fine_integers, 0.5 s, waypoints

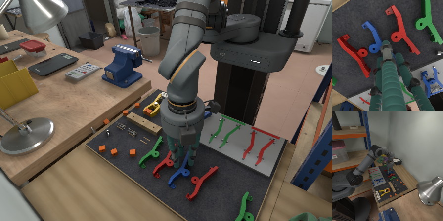R 614 71 50, 0 -1 -100, 23 -97 1, 32. Base. Camera 902 260 529, -59 -48 -65, -59 81 -7
61377,7099,5028,31155,3612,8,3201,0,0,0

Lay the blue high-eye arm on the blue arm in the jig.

61366,7106,2830,31159,3590,13,3200,-1,-5,1
